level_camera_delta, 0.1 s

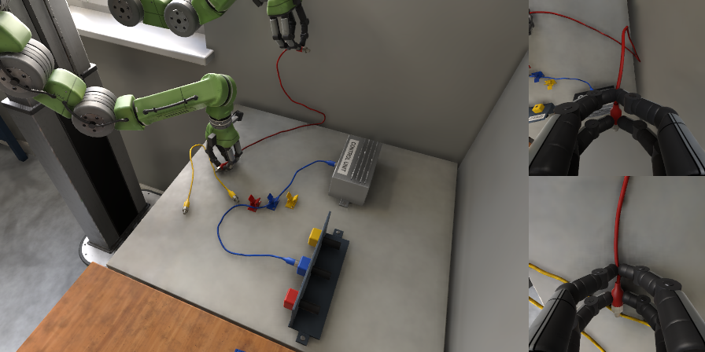R -108 757 761, 1 100 1, 84 0 -54, 0, tips 18 -5 147, 18 9 148, -18 12 146, -18 -12 145. L 87 459 913, 32 94 -10, 58 -11 81, 0, tips 18 3 146, 18 -6 146, -18 -10 145, -18 9 145. Base. Camera 773, 1 73 68, 100 -1 0

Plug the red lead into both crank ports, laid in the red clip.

R499492499499500501500t500539467i500447450m500450457r500549458 L500500500500500500501t500464471i500548456m500546460r500455461 B500500500
